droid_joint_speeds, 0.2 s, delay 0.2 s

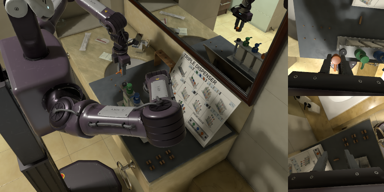R joints 127 50 -135 125 -70 -7 89, 439 -272 229, 24 -20 -95, -90 31 -29, 46. L joints 114 42 -117 117 -73 11 -17, 422 166 233, 0 0 -100, 0 -100 0, 24. Torso joints 786. Base. Camera 31 -716 1080, 35 58 -73, 87 -50 1

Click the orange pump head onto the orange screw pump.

[-0.01, 0.00, 0.00, 0.00, 0.01, -0.01, 0.00, 0.59, -0.12, -0.80, 0.30, -0.38, 0.01, 0.15, 0.49, 1.00, 0.004, 0.000, 0.000, 0.00]
